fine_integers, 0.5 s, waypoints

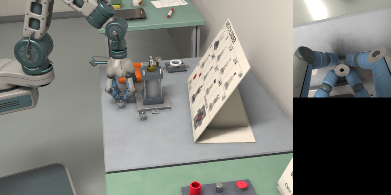R 458 -248 28, 0 0 -100, 94 34 0, 25, tips 0 -21 156, 22 0 156, 0 23 156, -22 0 157. Base. Camera 98 -1490 767, 30 81 -51, 93 -37 -4
45830,-24811,2786,17997,25740,-20,2505,0,-2147,15591,2166,0,15619,0,2258,15619,-2220,0,15651,0,0,0

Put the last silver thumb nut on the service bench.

45836,-24810,5282,18003,25738,-22,3352,0,-2548,15672,2566,0,15685,0,2652,15717,-2622,0,15717,8,0,4
